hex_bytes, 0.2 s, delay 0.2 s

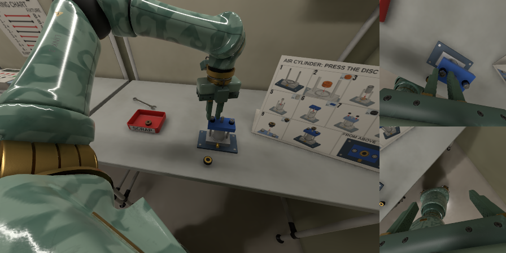R 398 131 23, 0 100 0, 75 0 -67, 110. L 78 263 328, 0 100 0, 99 0 14, 20. Base. Head 42 44. Camera 395, 0 69 72, 100 0 0

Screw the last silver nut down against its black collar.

8008008008008008000008057FE7FC7F67FE862FFF800800800800800
